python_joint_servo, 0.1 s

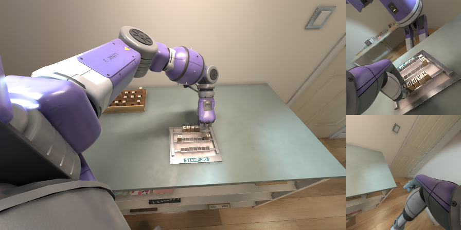R joints 18 121 17 131 86 -52 60, 440 -261 316, 0 0 -100, 100 0 0, 96, tips 15 -12 123, 21 106 124, 4 106 125, -13 107 122. L joints 113 41 -118 66 137 -77 -122, 484 235 48, 0 0 -100, 66 75 0, 5, tips 16 -32 124, 16 -59 126, 7 -45 63, -10 -43 55. Torso joints 425. Base. Head 46 47. Camera 144 57 526, 47 49 -74, 72 -69 0
right.servo_j([0.322, 2.109, 0.298, 2.293, 1.498, -0.911, 1.039])
right.gripper.move(0.096)
right.move_thumb(0.015, -0.012, 0.123)
right.move_index(0.021, 0.106, 0.124)
right.move_middle(0.004, 0.106, 0.125)
right.move_ring(-0.013, 0.107, 0.122)
left.servo_j([1.965, 0.712, -2.060, 1.146, 2.386, -1.346, -2.123])
left.gripper.move(0.005)
left.move_thumb(0.016, -0.032, 0.124)
left.move_index(0.016, -0.059, 0.126)
left.move_middle(0.007, -0.045, 0.063)
left.move_ring(-0.010, -0.043, 0.055)
torso.move(0.425)
base.move(0.000, 0.000, 0.000)
head.move(0.804, 0.828)

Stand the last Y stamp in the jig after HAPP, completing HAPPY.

left.gripper.move(0.007)
left.move_thumb(0.016, -0.031, 0.124)
left.move_index(0.016, -0.060, 0.126)
left.move_ring(-0.010, -0.043, 0.056)
head.move(0.802, 0.828)
